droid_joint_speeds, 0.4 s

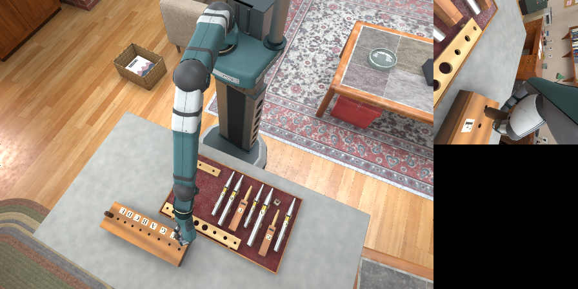R joints -24 71 73 -7 -58, 708 271 140, 48 -34 -81, 37 91 -17, 7, tips 17 31 124, 16 62 125, 6 44 66. Torso joints 907. Base. Camera 693 504 1154, -33 -31 -89, -60 80 -5

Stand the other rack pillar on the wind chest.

[0.01, 0.30, -0.54, 0.24, 0.00, 1.00, -0.004, 0.002, 0.000, 0.000, 0.000, 0.000, 0.000, 0.000, 0.000, 0.000, 0.000, 0.000, 0.000]
